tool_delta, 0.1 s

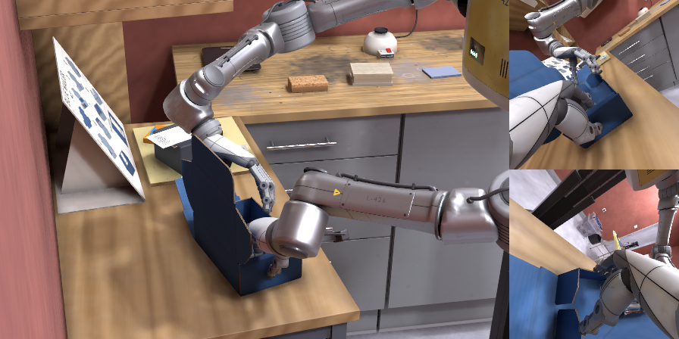R -39 834 1399, -3 90 -44, 98 -6 -18, 101, tips 9 -6 133, 24 111 135, 6 112 136, -11 113 132. L 19 865 1227, -10 97 22, 40 24 -89, 10, tips 17 -39 132, 24 -66 134, 7 -65 134, -11 -65 131. Base. Camera 911, 0 47 88, 100 1 0

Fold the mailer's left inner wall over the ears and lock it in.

R504497511504501499485t500500501i498488503m504500501r500500500 L499499503482500500490t495474489i498518493m499507497r501503499 B500500500
